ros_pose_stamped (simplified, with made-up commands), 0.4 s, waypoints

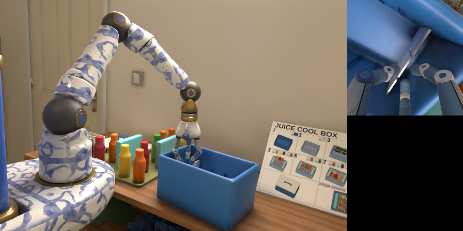R 439 -184 137, 2 -2 -100, 12 99 -2, 22, tips 0 -19 147, 16 10 146, -16 10 147. Base. Camera -398 -620 493, 84 51 -20, 53 -85 6
pose: {position: {x: 0.4387, y: -0.1839, z: 0.1373}, orientation: {x: 0.061, y: 0.998, z: -0.009, w: 0.010}}
gripper: {position: 0.0223}
thumb: {thumb_x: 0.0000, thumb_y: -0.0194, thumb_z: 0.1466}
index: {index_x: 0.0163, index_y: 0.0101, index_z: 0.1464}
middle: {middle_x: -0.0163, middle_y: 0.0095, middle_z: 0.1466}
base: {forward: 0.0000, left: 0.0000, turn_left: 0.000}

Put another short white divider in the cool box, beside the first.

pose: {position: {x: 0.4452, y: -0.1358, z: 0.1918}, orientation: {x: -0.008, y: 1.000, z: -0.007, w: 0.010}}
gripper: {position: 0.0221}
thumb: {thumb_x: 0.0000, thumb_y: -0.0192, thumb_z: 0.1458}
index: {index_x: 0.0162, index_y: 0.0100, index_z: 0.1465}
middle: {middle_x: -0.0165, middle_y: 0.0095, middle_z: 0.1465}
base: {forward: -0.0001, left: -0.0001, turn_left: 0.000}
